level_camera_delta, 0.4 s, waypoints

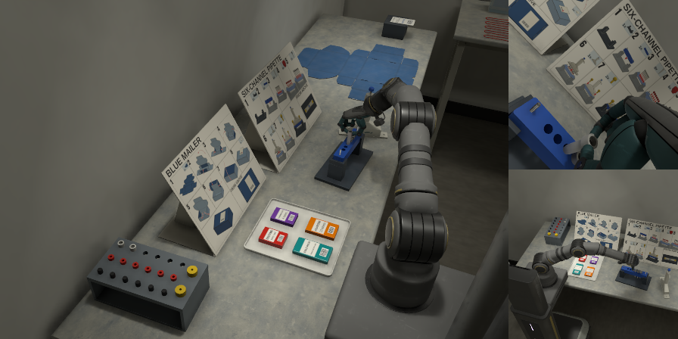R 316 855 1240, 1 100 6, -86 -2 50, 5, tips 15 26 90, 15 49 91, 5 38 53. Base. Camera 991, 1 63 78, 100 -2 0

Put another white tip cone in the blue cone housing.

R500534500500500500495t501506498i501494496m500500500 B500500500
